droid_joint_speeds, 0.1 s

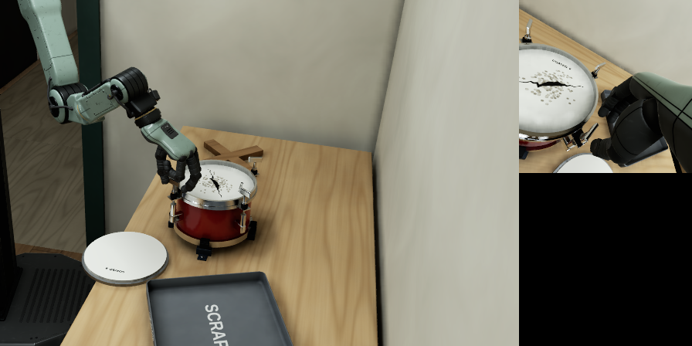R joints 54 25 99 15 -91 -21, 497 -453 1006, 0 0 -100, 88 -47 0, 40, tips 19 27 149, 31 85 150, 8 86 150, -14 49 79. Torso joints 709. Base. Camera 498 -1891 1848, 12 86 -49, 99 -9 9

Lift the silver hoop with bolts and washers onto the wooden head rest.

[-0.10, -0.03, 0.03, -0.06, 0.03, 0.08, 0.65, 0.000, 0.000, 0.000, 0.000, 0.000, 0.000, 0.000, 0.000, 0.000, 0.000, 0.000, 0.000, 0.000, 0.000, 0.000, 0.00]
